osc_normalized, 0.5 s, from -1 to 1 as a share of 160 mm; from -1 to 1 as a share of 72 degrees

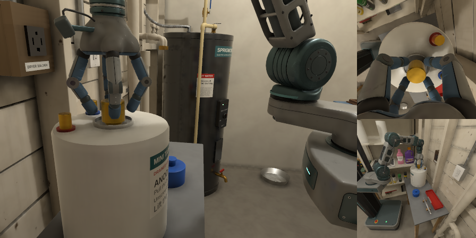R 551 223 288, 0 0 -100, 69 -73 0, 55, tips 0 -37 158, 37 0 158, 0 37 158, -37 0 158. Camera 262 591 399, 36 -89 -29, -92 -38 4

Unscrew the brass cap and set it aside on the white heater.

[0.000, 0.000, 0.000, 0.000, 0.000, 0.000, 0.67, 0.000, 0.061, -0.003, -0.061, 0.000, 0.000, 0.000, -0.050, -0.002, 0.036, 0.000, -0.004]
